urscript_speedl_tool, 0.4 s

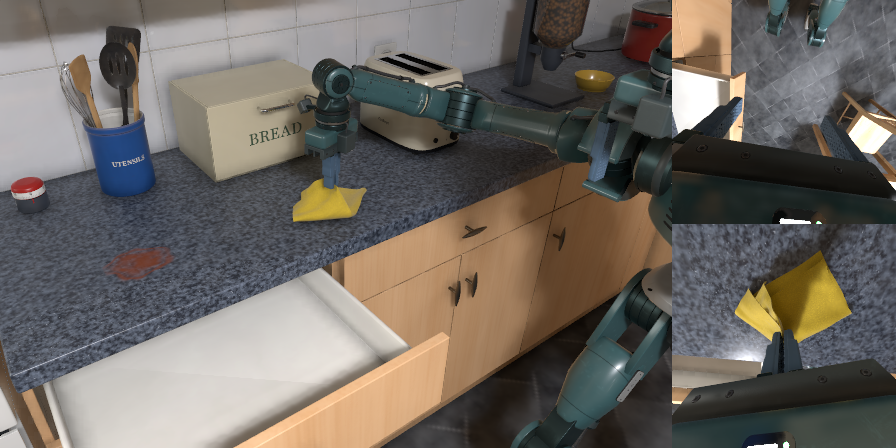R -13 519 982, -2 100 0, 59 1 80, 4. L 348 302 546, 0 100 0, 57 0 -82, 110. Camera 1503, 0 54 84, 100 1 0

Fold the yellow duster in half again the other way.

speedl(in_tool([0.001, 0.002, 0.000, 0.01, 0.01, 0.04]), a=5) # right
rq_move(242) # right
speedl(in_tool([0.000, 0.000, 0.000, 0.00, 0.00, 0.00]), a=5) # left
rq_move(0) # left
